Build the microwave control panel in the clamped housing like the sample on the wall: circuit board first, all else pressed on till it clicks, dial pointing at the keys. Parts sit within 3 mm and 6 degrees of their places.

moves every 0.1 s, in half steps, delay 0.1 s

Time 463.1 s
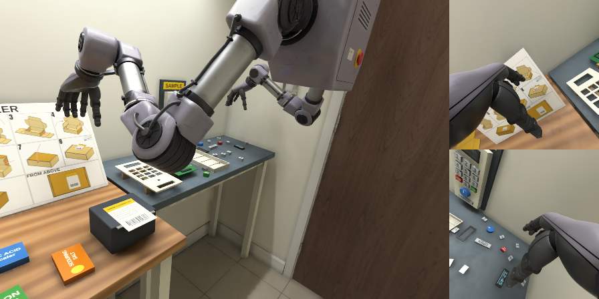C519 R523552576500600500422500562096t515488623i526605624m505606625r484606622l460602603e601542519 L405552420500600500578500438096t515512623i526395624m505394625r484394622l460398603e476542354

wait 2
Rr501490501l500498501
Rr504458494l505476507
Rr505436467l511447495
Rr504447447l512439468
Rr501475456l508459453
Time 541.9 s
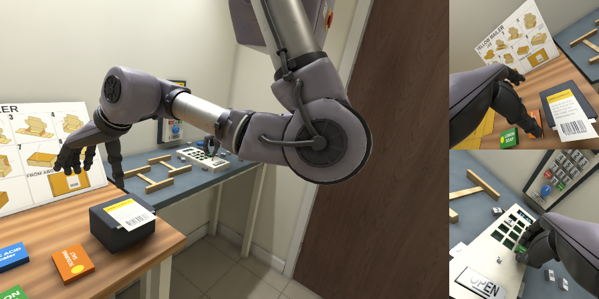C519 R496605518497600501418497557017t515530625i522563626m505562626r488542557l472539552e582534460 L439568366500600500589500455096t515512623i526395624m505394625r484394622l460398603e533523318

Rt500497500i500503500m500503500
Rt500496500i500504500m500504500
R502504499t500495500
R502494499
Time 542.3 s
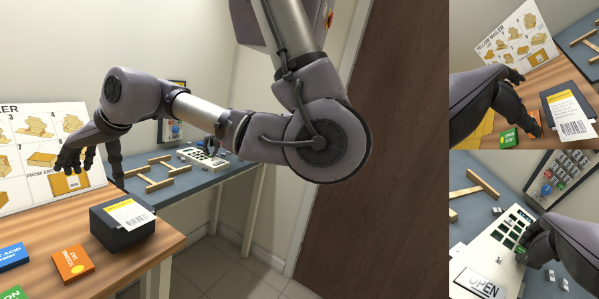C519 R496605518497600500418497557020t515529624i522565626m505564626r488542557l472539552e582534460 L439568366500600500589500455096t515512623i526395624m505394625r484394622l460398603e533523318

R500482500t500495500
R498484501t500499500i500501500m500501500r500499502l500499502
Rt500502500r500499505l500499504
Ri500500499r500498506l500498505
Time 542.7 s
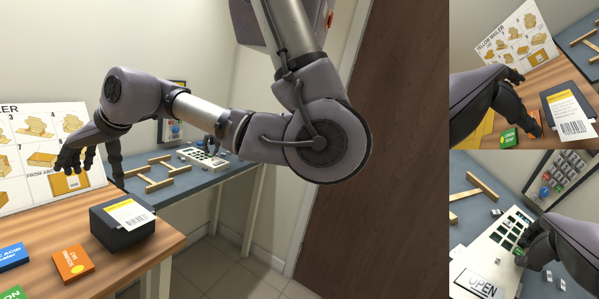C519 R496603518497600501418497557027t515525624i522567626m505566626r488542558l473539552e582534461 L439568366500600500589500455096t515512623i526395624m505394625r484394622l460398603e533523318

Rr500499505l500499505
R498500501i500499500r500499504
R486500512498500496500l500500502
R474502520499500494500l500500501
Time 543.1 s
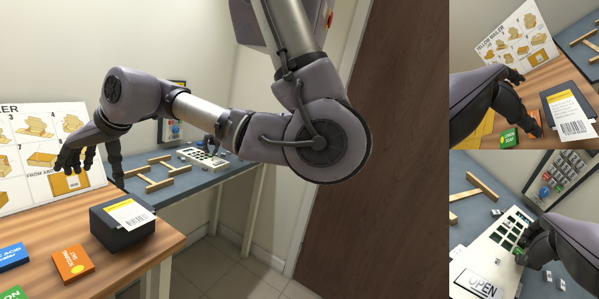C519 R496603518497600501418497557025t515527624i522567625m505567626r489540564l473537558e582534461 L439568366500600500589500455096t515512623i526395624m505394625r484394622l460398603e533523318

R479506516l500500501
R496514502
R504516495
R505520497
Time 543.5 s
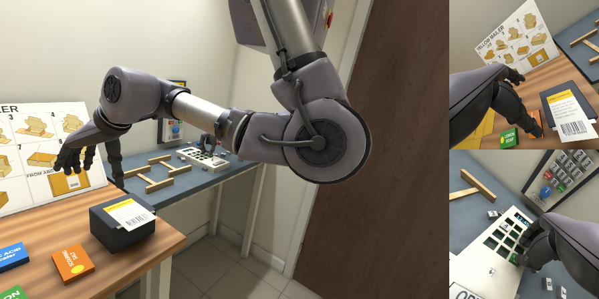C519 R492604521500600500418500557024t516527624i522566626m505567626r489540566l473537559e577536463 L439568366500600500589500455096t515512623i526395624m505394625r484394622l460398603e533523318

hold
hold
hold
R504502498t499501501
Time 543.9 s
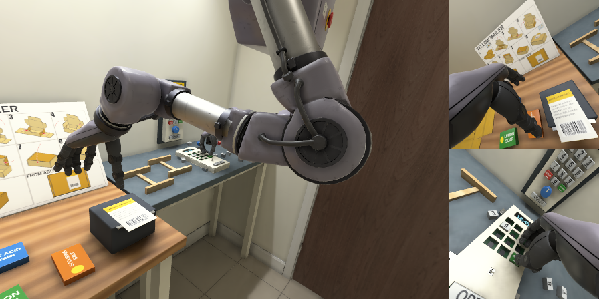C519 R492604521500600500418500557024t516527624i522566626m505567626r489540566l473537559e577536463 L439569366500600500589500455096t515512623i526395624m505394625r484394622l460398603e533523318

R501488502t499498501i500502500m500502500
R497480508t499492501i501506500m500506500
R494478519t500490500i501509500m500509500
R487486548500504500500t500489500i501511500m500511500
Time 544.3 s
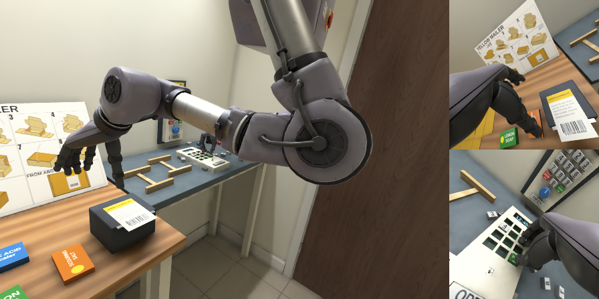C519 R492602521500600500418500557028t515525625i522568626m505569626r489540566l473537559e578536464 L439568366500600500589500455096t515512623i526395624m505394625r484394622l460398603e533523318

R476494583500506500500t500489500i501511500m500511500
R468504607500506500500t500489500i501511500m500511500
R469512609500506500500t500488500i501511500m500511500
R476520587502506499500t500488500i501511500m500511500
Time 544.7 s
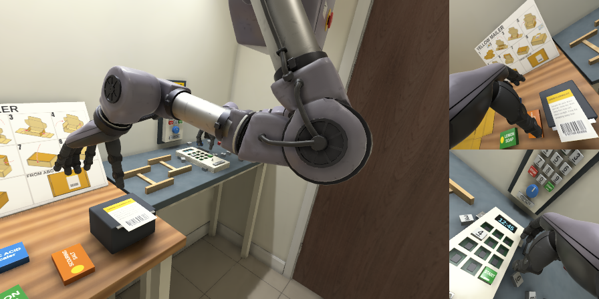C519 R488601537500600500420500560055t515512625i524582626m505582626r489540566l473537559e572536477 L439568366500600500589500455096t515512623i526395624m505394625r484394622l460398603e533523318

R483526558502506499500t500488500i501511500m500511500
R492524527i501508499m500508499
R497516508
R502510499i500502500
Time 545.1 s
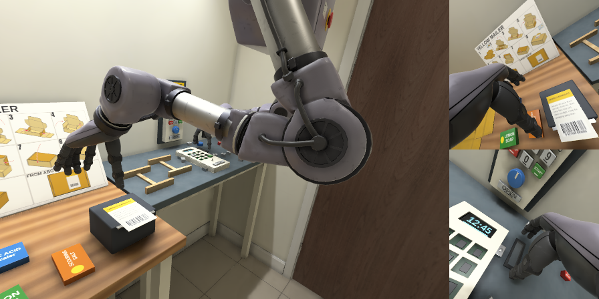C519 R483606551500600500422501563084t515497625i525596625m505596625r489540566l473537559e562536486 L439568366500600500589500455096t515512623i526395624m505394625r484394622l460398603e533523318

R501506497m500501500
R499502498
R500502500
hold
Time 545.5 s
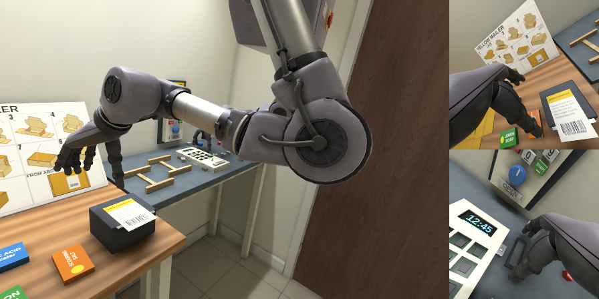C519 R484607551500600500422500563086t515496625i525597626m505597625r489540566l473537559e562536485 L439568366500600500589500455096t515512623i526395624m505394625r484394622l460398603e533523318

hold
hold
R500506500
R503514501501498502500
R503518501
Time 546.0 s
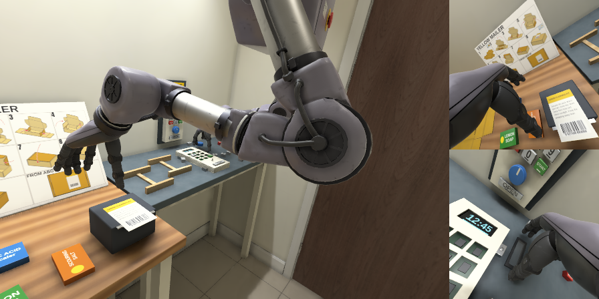C519 R484607551500600500422500563086t515496625i525597626m505597625r489540566l473537559e562536485 L439568366500600500589500455096t515512623i526395624m505394625r484394622l460398603e533523318

R502520499500500500500i500499500m500498500
R497514499t500503500i500496500m500495500
R498508501t500507500i499492500m500491500
R501504502t500510499i499491499m500495500
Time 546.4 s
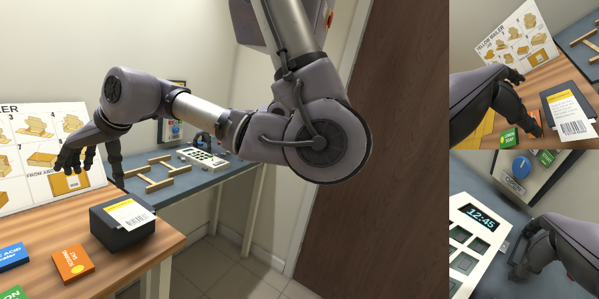C519 R484611551500600500422500562084t515497625i525596626m505596625r489540566l473537559e560536485 L439568366500600500589500455096t515512623i526395624m505394625r484394622l460398603e533523318

Ri500496499m500495500
Rt500498500i500501500m500499500
Rt501502501i500498501m500497500r500500499l500500499
Rt501505501i500496501m500496500r500500497l500500497
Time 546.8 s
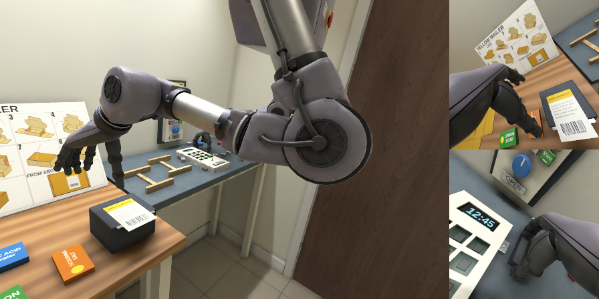C519 R484611551500600500422500562073t514503624i525591625m505590625r489540566l473537559e560537485 L439568366500600500589500455096t515512623i526395624m505394625r484394622l460398603e533523318

hold
R500498500t500506500m500496500r500500497
R500484500i500497500r500500497l500500498
R503470501500504500500t500506500l500500498
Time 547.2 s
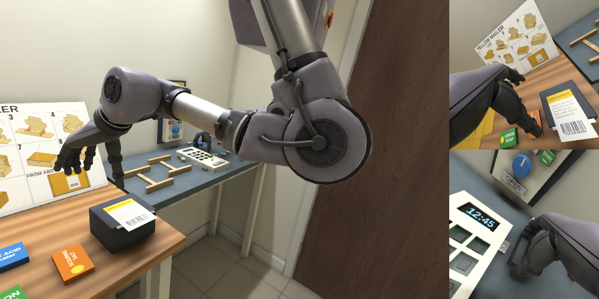C519 R484611551500600500422500562072t515502625i524589626m505589625r489540563l473537557e560537485 L439568366500600500589500455096t515512623i526395624m505394625r484394622l460398603e533523318

R517472507500522500500i500496500m500496500r500500497l500500498
R534484514500542500500
R549498520500558500500t500507501r500501498l500501498
R553506524500566500500
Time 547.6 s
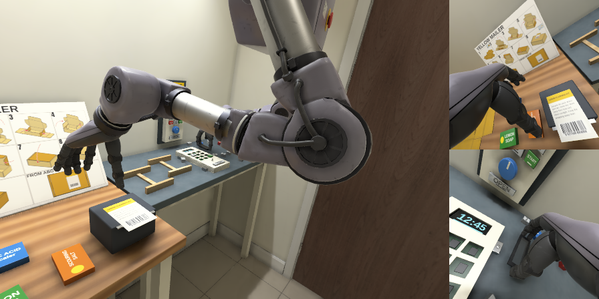C519 R489606553500600500437500578071t515502624i524589626m505588625r489540559l473537554e565536483 L439568366500600500589500455096t515512623i526395624m505394625r484394622l460398603e533523318

R538516516500548500500
R517522507502524499500t500506500i500498500m500497500r500501499
R505520502t500502500i500499500m500499500r500500499
R500514500500502500500t500499500i500501500m500501500r500499500l500500501
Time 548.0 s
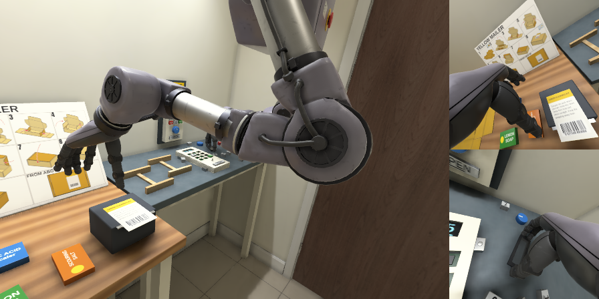C519 R496610556500600500463500593071t514502625i524589625m505589626r488542558l473538553e564537482 L439568366500600500589500455096t515512623i526395624m505394625r484394622l460398603e533523318

R500508500r500499501
R500504500t500499500i500501500m500501500
Rt500499500i500501500m500501500
Rt500497500i500503500m500503500
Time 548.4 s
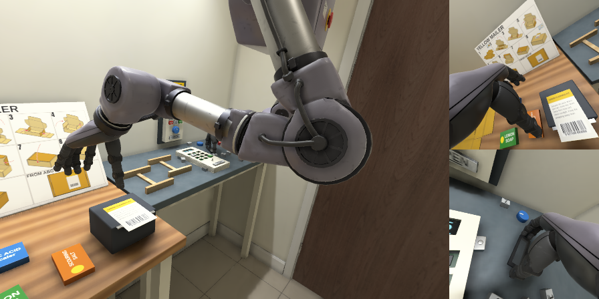C519 R496611556500600500463500593074t514500625i524590625m505590626r488541558l473538554e563537482 L439568366500600500589500455096t515512623i526395624m505394625r484394622l460398603e533523318

Rt500496500i500504500m500504500
Ri501505500m500506500r500500503l500499502
R500498500t501501500i500498500m500498500r500499508l500499506
R500486500500494500500t501506500i499493500m500493500
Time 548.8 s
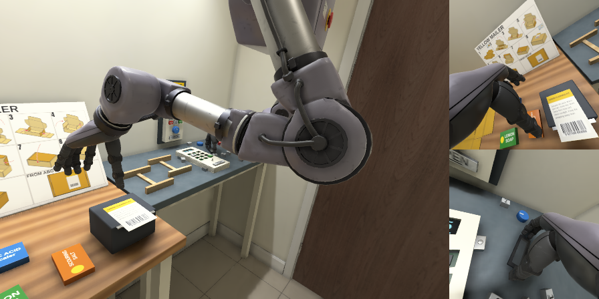C519 R496611556500600500463500593082t514497625i525594626m505594626r489541559l473538554e564537482 L439568366500600500589500455096t515512623i526395624m505394625r484394622l460398603e533523318

R500472500500486500500t501509500i499489500m500488500
R501468502500466500500t500510500i499489500m500489500
R500470500500444500500t500510500i499489500m500489500
R502482499500430500500t500510500i500496500m500495500
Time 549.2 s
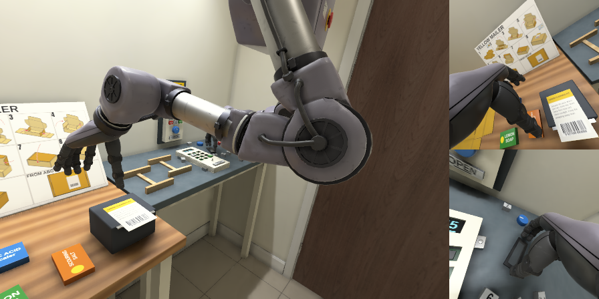C519 R496606556500600500447500585061t515506625i524582626m505582626r489540566l473537560e571534486 L439568366500600500589500455096t515512623i526395624m505394625r484394622l460398603e533523318

R502492499500422500500t500510500i500496500m500496500
R501498502498422501500t500502499i500497499m500497499r500500499l500500499
R499498503498422501500t500498500i500498500m500498500l500500499
R501500502498420501500t499500500l500501500
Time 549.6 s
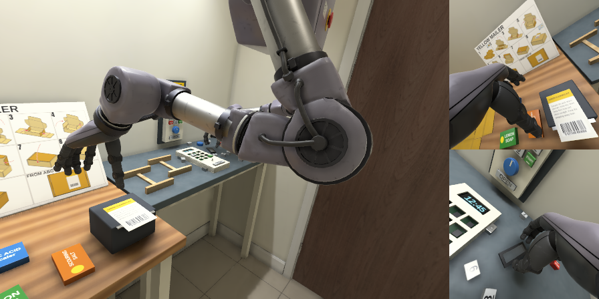C519 R496605556500600500413500549046t515516625i523577625m505577625r489540566l473537560e575529494 L439568366500600500589500455096t515512623i526395624m505394625r484394622l460398603e533523318

R500500500498418501500t500502500l500500501
R500498500498422501500t500507499i500497499m500497499r500501499l500500499
R498498501498426501500t500502500i500499500m500500499r500500501l500499500
R498500501498442501500t500501500m500501500r500500501
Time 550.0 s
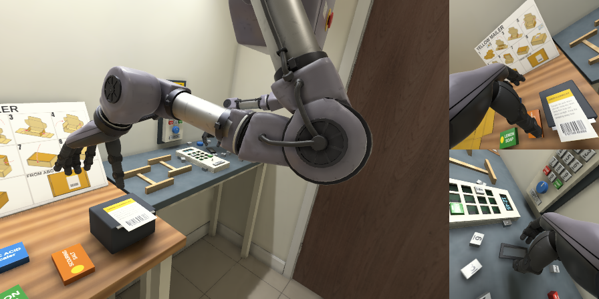C519 R496605556500600501400500494045t515516624i523576625m505576625r489540565l473538560e572523506 L439568366500600500589500455096t515512623i526395624m505394625r484394622l460398603e533523318

R497502499497462499500i500502500l500500501
R501506497497480499500i500501500
R502510499
R503508501
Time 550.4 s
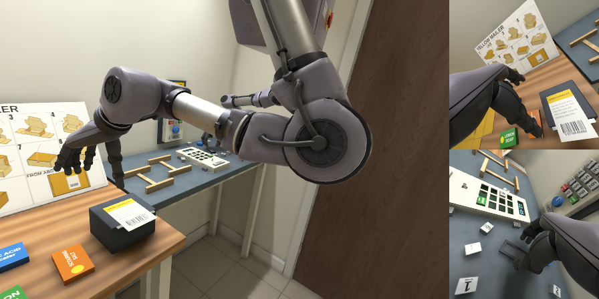C519 R496605555499600500407500463044t515517624i523576625m505576625r489540566l473537560e563522510 L439568366500600500589500455096t515512623i526395624m505394625r484394622l460398603e533523318

R500506500
hold
hold
hold
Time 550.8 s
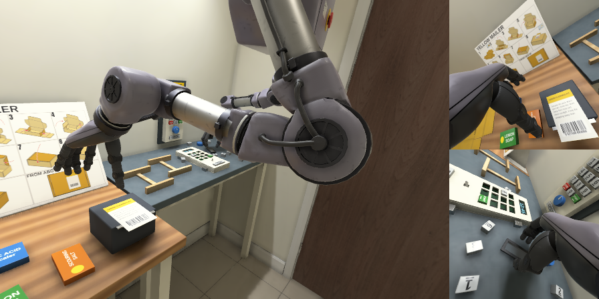C519 R496606556500600500407500463044t515517624i523576625m505577625r489540566l473537560e562523510 L439568366500600500589500455096t515512623i526395624m505394625r484394622l460398603e533523318

R497508499
R496516497502500499500
R498520496
R502520499t500502500i500498500m500498500
R501514502t500505500i500495500m500495500
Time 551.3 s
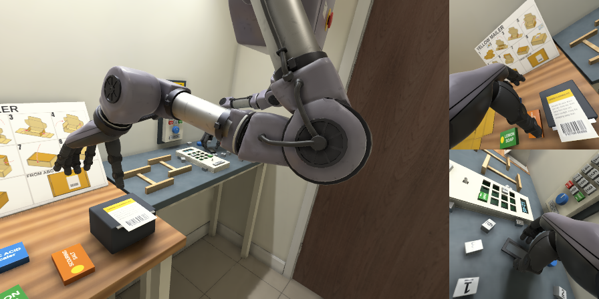C519 R496609555500600500407500463044t515517624i523576625m505577625r489540566l473537560e560524509 L439568366500600500589500455096t515512623i526395624m505394625r484394622l460398603e533523318

R498508501t500509500i499492500m500491500
Rt500504500i500495500m500495500
Rt500504500i500495500m500495500
Rt500501500i500499500m500499500
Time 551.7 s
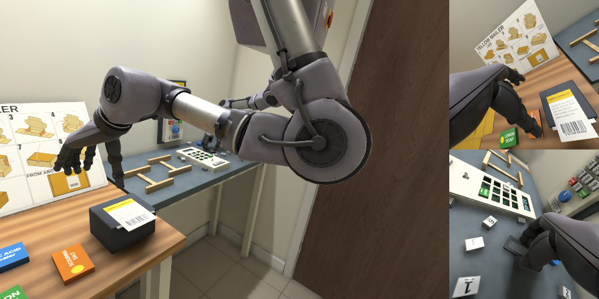C519 R496611555500600500407500463031t515523624i523570625m505570626r489540566l473537560e558524509 L439568366500600500589500455096t515512623i526395624m505394625r484394622l460398603e533523318

Rt501505499i500498499m500497499r500500498l500500498
Rt501507498i500498499r500500497
Rt501508498i500496499m500496498l500500497
R500498500t500507499m500496499r500500497
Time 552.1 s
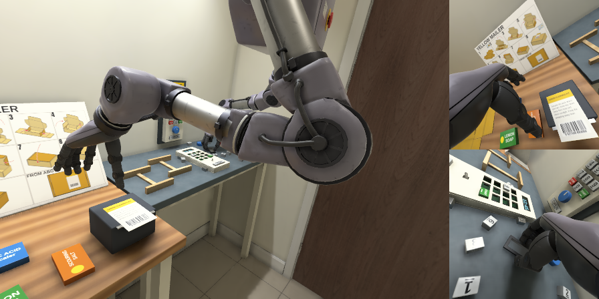C519 R496611555500600501407500463029t515524624i522569625m505569625r489540564l473537558e558524509 L439568366500600500589500455096t515512623i526395624m505394625r484394622l460398603e533523318

R499480498500502500500r500500497l500500498
R495460494500508500500l500500498
R475450479500528500500r500500497l500500498
R451450458500550500500
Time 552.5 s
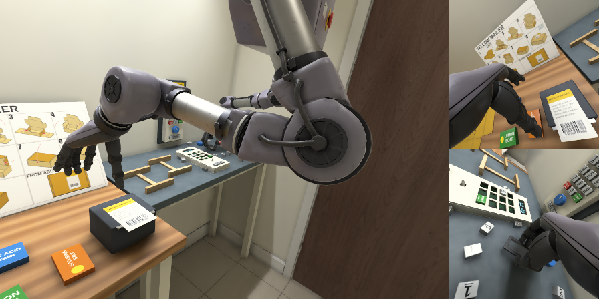C519 R495606554500600501405501468029t515524624i522568625m505568625r489540561l473537556e563524509 L439568366500600500589500455096t515512623i526395624m505394625r484394622l460398603e533523318

R433470438500568500500r500501498l500501498
R421488431500582500500
R415498429501586502500
R416500431502584504500r500501499l500501499
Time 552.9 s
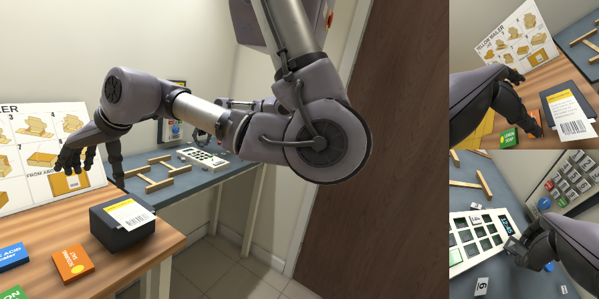C519 R481600542501600499402502520029t515524624i522568625m505568625r488541559l473538553e568531494 L439568366500600500589500455096t515512623i526395624m505394625r484394622l460398603e533523318

R433504445503568501500
R451510458502550499500
R472512476502530499500
R488514490
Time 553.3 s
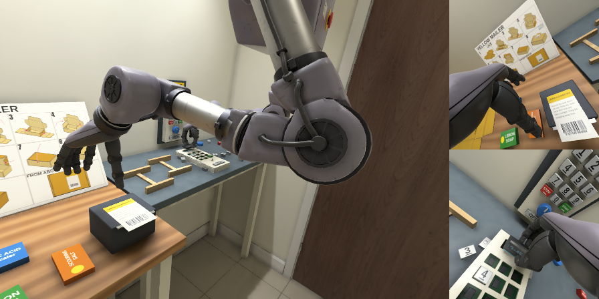C519 R468601531500600499420500560029t515524624i522568625m505568625r488542558l473539553e553541471 L439568366500600500589500455096t515512623i526395624m505394625r484394622l460398603e533523319

R500510500
R501506502
R500504500
hold
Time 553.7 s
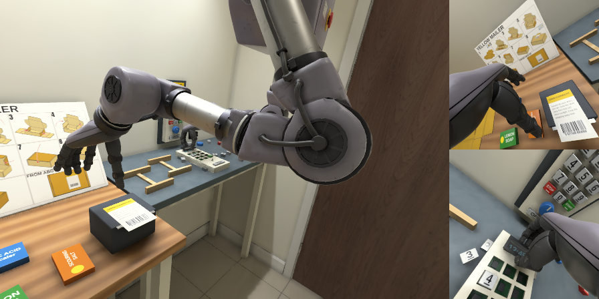C519 R467603531500600500422500562029t515524624i522568625m505568625r488542558l473539553e551541468 L439568366500600500589500455096t515512623i526395624m505394625r484394622l460398603e533523318

hold
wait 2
R500504500498498496500
R499506503497498495500
R499504503
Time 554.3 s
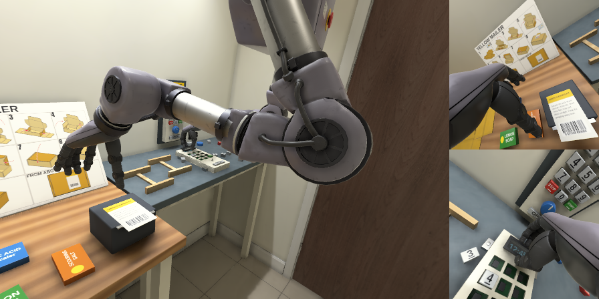C519 R468604531502600499421502562029t515524624i522568625m505568625r488542558l473539553e550541469 L439568366500600500589500455096t515512623i526395624m505394625r484394622l460398603e533523318

R500504500t501506499i500498500m500498499
R502506499t500502500i500499500m500499500
R500506500t500499500i500501500m500501500
R498504501
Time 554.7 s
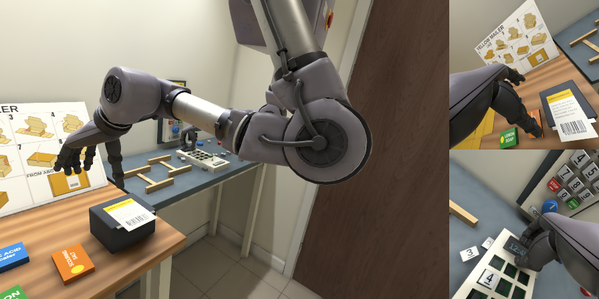C519 R468605531503600499421503561030t515524625i522569625m505568625r488542558l473539553e550541469 L439568366500600500589500455096t515512623i526395624m505394625r484394622l460398603e533523318

Rt500499500i500501500m500501500
R500502500t500499500i500502500m500501500
Rt500497500i500504500m500504500
Ri501506500m500505500
